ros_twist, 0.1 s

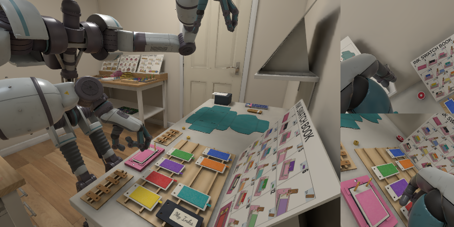R 506 -104 75, 2 -3 -100, 88 48 0, 34, tips 23 21 138, 24 96 140, 8 54 93. L 660 239 496, 0 0 -100, -100 0 0, 119, tips 22 14 152, 30 -130 154, 6 -130 154. Base. Camera 906 -455 412, -51 78 -36, 84 54 -2

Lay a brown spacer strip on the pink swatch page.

right_twist: {linear: {x: -0.002, y: -0.190, z: -0.002}, angular: {x: 0.04, y: 0.05, z: 1.01}}
right_gripper: {position: 0.034}
right_thumb: {thumb_x: 0.000, thumb_y: 0.000, thumb_z: 0.000}
right_index: {index_x: 0.000, index_y: 0.000, index_z: 0.000}
right_middle: {middle_x: 0.000, middle_y: 0.000, middle_z: 0.000}
left_twist: {linear: {x: 0.000, y: 0.000, z: 0.000}, angular: {x: 0.00, y: 0.00, z: 0.00}}
left_gripper: {position: 0.119}
left_thumb: {thumb_x: 0.000, thumb_y: 0.000, thumb_z: 0.000}
left_index: {index_x: 0.000, index_y: 0.000, index_z: 0.000}
left_middle: {middle_x: 0.000, middle_y: 0.000, middle_z: 0.000}
cmd_vel: {linear: {x: 0.000, y: 0.000}, angular: {z: 0.00}}
